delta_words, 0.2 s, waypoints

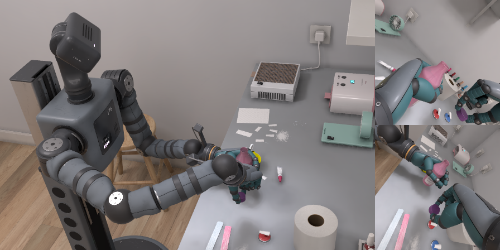R 48 902 871, 0 100 -1, 50 1 87, 10, tips 15 30 124, 15 65 126, 7 45 63, -10 43 56, -22 41 51. L 89 907 959, 39 8 -92, -92 5 -38, 0, tips 16 -39 120, 22 -54 122, 5 -44 120, -12 -53 122, -27 -58 107. Camera 1041, -7 60 80, 99 11 0

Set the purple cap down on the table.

R right 5 down 16 away 8 tipaway 0 close 10t501517495i503481493m500500500r500500500l501499501 L right 30 up 1 away 23 tipaway 0t500471487i499511496m500501499r500501500l501504499
